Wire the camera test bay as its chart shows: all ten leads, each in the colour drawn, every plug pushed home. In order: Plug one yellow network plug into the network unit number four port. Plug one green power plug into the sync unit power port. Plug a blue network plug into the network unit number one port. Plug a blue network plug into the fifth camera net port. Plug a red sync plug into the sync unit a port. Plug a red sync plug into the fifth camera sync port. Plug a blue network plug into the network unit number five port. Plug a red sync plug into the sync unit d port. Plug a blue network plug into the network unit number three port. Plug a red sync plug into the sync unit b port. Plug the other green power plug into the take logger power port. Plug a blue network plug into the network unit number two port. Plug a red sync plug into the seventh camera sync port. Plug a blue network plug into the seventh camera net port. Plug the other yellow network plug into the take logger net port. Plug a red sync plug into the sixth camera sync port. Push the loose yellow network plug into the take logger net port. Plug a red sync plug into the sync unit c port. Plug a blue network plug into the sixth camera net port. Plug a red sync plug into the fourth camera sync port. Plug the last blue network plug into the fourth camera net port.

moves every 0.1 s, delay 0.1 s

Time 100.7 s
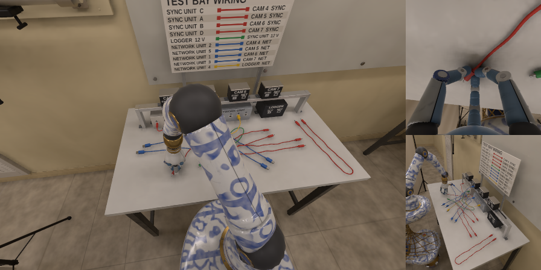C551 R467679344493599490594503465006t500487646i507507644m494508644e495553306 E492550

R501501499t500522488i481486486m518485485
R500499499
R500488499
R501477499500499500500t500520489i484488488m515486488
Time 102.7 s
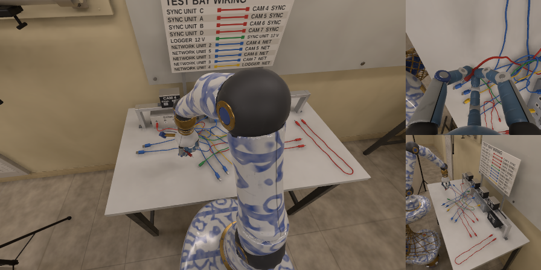C551 R483651352495600504541499591005t500488647i506507644m494509644e516539293 E492550

R510490512500469500500
R510490514500469500500
R510490515500469499500
R510490515500468498500
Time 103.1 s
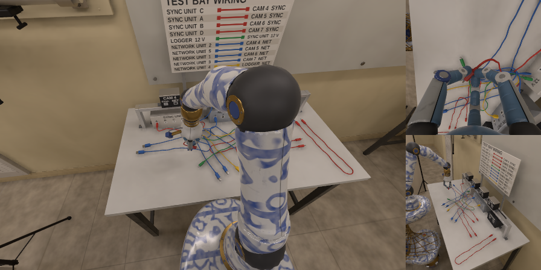C551 R487647358494600501497498600005t500488647i506507644m494509644e519539295 E492550

R510490516500467497500
R509490517500467497500
R509491518500467497500
R509491518501467496500
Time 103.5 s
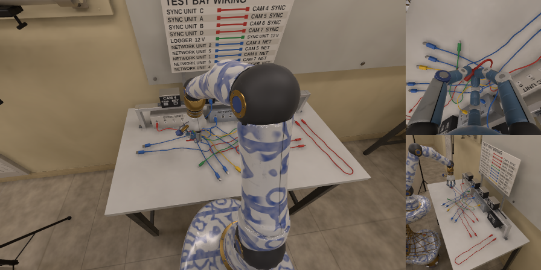C551 R492643364498600499451500587005t500488647i506507644m494509644e521541300 E492550

R509491518503468496500
R509491519503468496500
R509491520504468495500
R509491520505467495500
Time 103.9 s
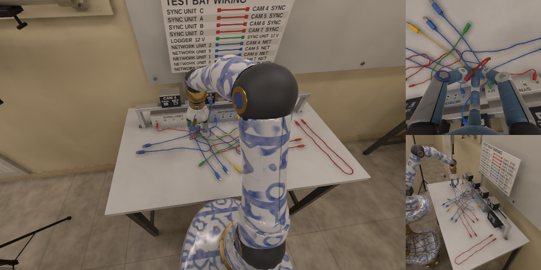C551 R495639371503600502420501561005t500488647i506507644m494509644e522542302 E492550

R509492520506467496500
R510492521506468497500
R510493523507469497500
R509493524507469498500
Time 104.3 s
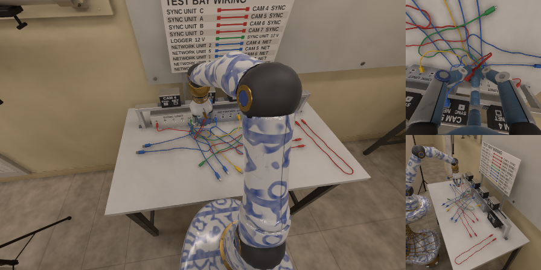C551 R500636382505599514401503513005t500488647i506507644m494509644e525543304 E492550

R509495525507470498500
R508497527507473499500
R506501528506479500500
R503504529505485501500
